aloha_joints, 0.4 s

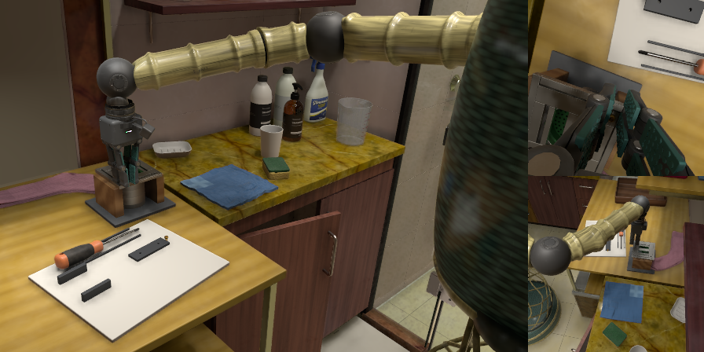R joints 82 16 83 67 88 79 59, 889 20 119, -2 0 -100, 13 99 0, 14. Torso joints 819. Base. Camera 61 724 635, 48 -76 -43, -83 -56 6
[1.440, 0.278, 1.447, 1.175, 1.528, 1.386, 1.036, 0.12, 0.819, 0.000, 0.000, 0.000]

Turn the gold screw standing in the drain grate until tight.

[1.446, 0.290, 1.439, 1.178, 1.525, 1.386, 0.210, 0.13, 0.819, 0.000, 0.000, 0.000]
